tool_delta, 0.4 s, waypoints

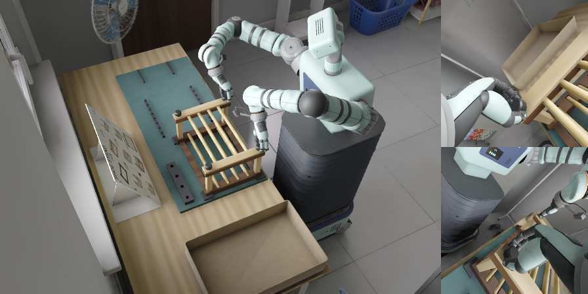R 39 1290 1370, 0 100 1, 61 1 -79, 20, tips 12 24 104, 18 56 105, 3 56 105. L 172 1290 1090, 0 100 0, -39 0 92, 20, tips 13 -23 104, 18 -56 105, 4 -54 105. Base. Camera 1489, 1 76 64, 100 -1 0

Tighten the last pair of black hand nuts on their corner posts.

R499502499498500582485t502518494i499488496m500493498 L499498500501500583485t501483494i500512496m500504499 B500500500
